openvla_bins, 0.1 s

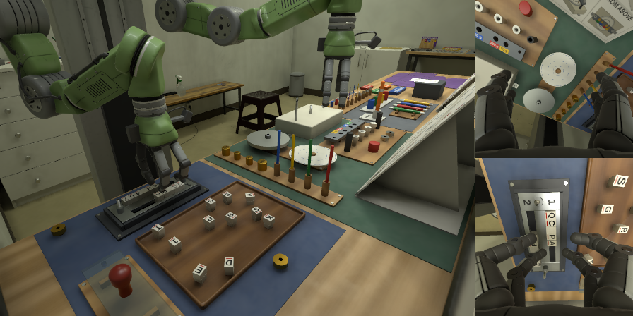R -161 45 587, 3 89 45, 72 29 -63, 46, tips 18 -31 131, 18 31 130, -18 21 147, -18 -20 147. L 246 -166 698, 3 89 46, -25 45 -86, 126, tips 18 74 147, 18 -74 147, -18 -74 147, -18 74 147. Base. Camera 1172, -3 -89 -45

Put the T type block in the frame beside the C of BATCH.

131 135 115 128 121 125 93 128 128 128 128 128 128 128 128 128 128 128 128 128 128 128 128 128 128 255 128 128 128 128 128 128 128 128 128 128 128 128 128 128 128
